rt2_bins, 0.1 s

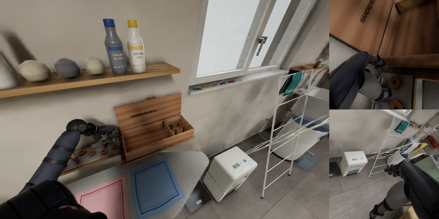R 334 -511 1442, 0 0 -100, 100 0 0, 96, tips 15 -12 123, 21 106 124, 4 106 125, -13 107 122, -28 104 102. L 393 517 1051, 3 0 -100, -100 7 -3, 45, tips 15 -17 125, 24 -77 126, 7 -77 125, -10 -40 66, -21 -39 60. Base. Head 26 34. Camera 130 38 1580, 74 36 -56, 44 -90 0

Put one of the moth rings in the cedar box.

0 128 128 128 128 128 128 0 128 128 128 128 128 128 128 128 128 128 128 128 128 128 128 128 128 127 128 128 128 137 128 128 128 128 128 128 128 128 128 128 128 128 128 128 128 128 128 128 128 128
